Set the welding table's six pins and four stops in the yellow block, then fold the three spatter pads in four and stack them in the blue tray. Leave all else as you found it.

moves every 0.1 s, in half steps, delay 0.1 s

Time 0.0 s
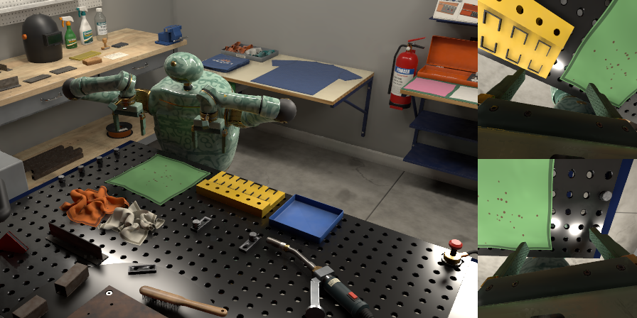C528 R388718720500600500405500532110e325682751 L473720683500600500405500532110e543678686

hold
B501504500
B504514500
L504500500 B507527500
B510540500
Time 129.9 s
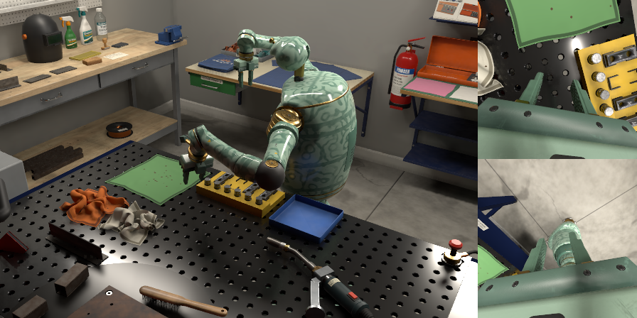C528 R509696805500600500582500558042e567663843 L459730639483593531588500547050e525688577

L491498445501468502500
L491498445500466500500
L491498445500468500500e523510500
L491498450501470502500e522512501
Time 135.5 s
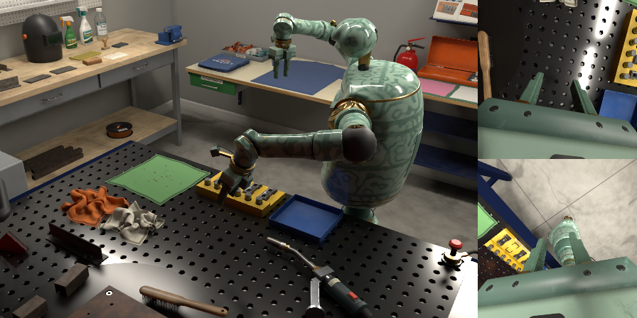C528 R545667752500600500582500558042e607631786 L491701563469593521556500583050e573633524

hold
hold
hold
L496498500
L483498499499500503500
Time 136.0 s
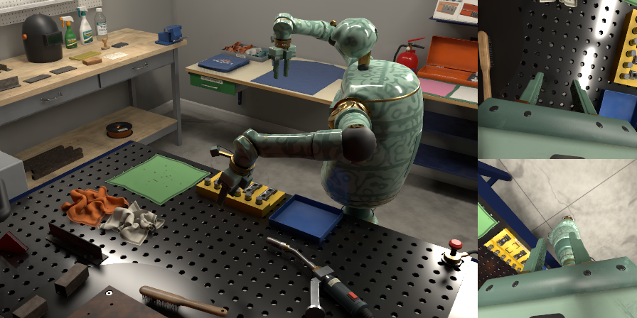C528 R545667753500600500582500558042e606631786 L491701563469593521556500583050e573633524

L466496497500498507500e480504502
L447494497502496511500e473502505
L431492497504494514500e462510506
L414492496504492519500e456516508
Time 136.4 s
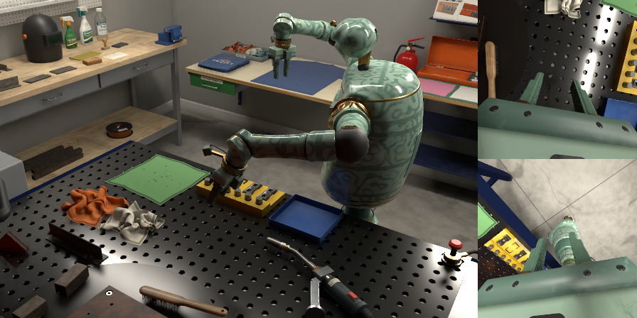C528 R545668753500600500582500558042e606631786 L482700563463591521555502584050e568635524

L403494493508490521500e451526508
L397498487509488523500e451538508
L397504475512482523500e452546510
L401516459514476524500e461554509
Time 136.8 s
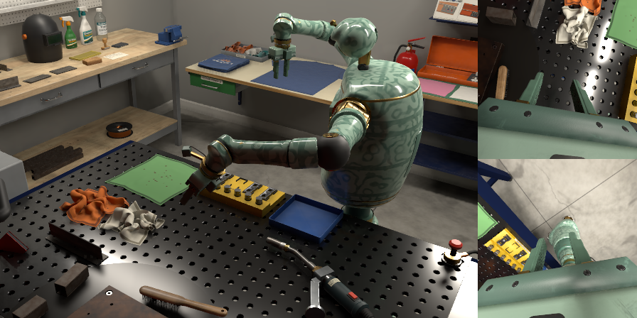C528 R545667753500600500582500558042e607631786 L461700560449583523548505588050e558641526

L409528438516470523500e472564507
L426540411515466521500e481566507
L448556382514460520500e498570504
L474566355512454516500e508568502
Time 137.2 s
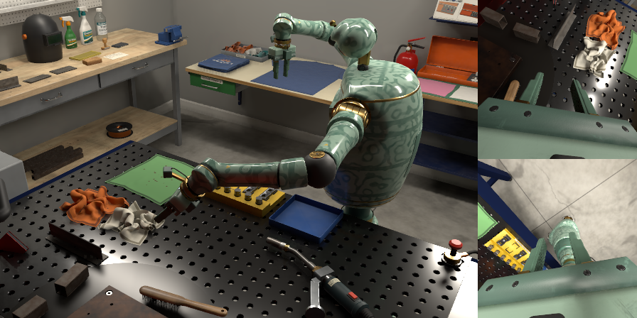C528 R544667753500600500582500558042e607631786 L443707546433572519527500596050e551655528

L506582331507450512500e523568500
L534580319503448510500e534558498
L565580317501448506500e542550496
L586574320498450504500e545544497
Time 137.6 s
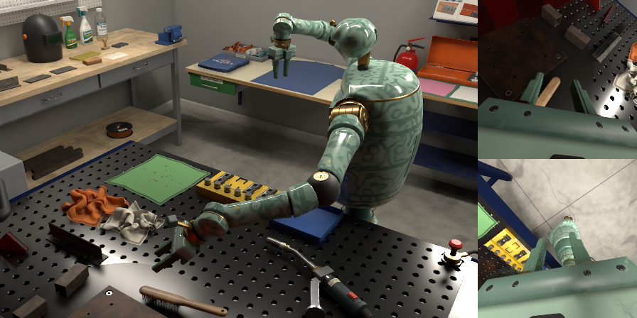C528 R544667753500600500582500558042e607631786 L446723510425566497492495600050e555669528

L597564335494456501500e543536498
L599552357493462500500e541526499
L589538388493468500500
L569524421495476499500
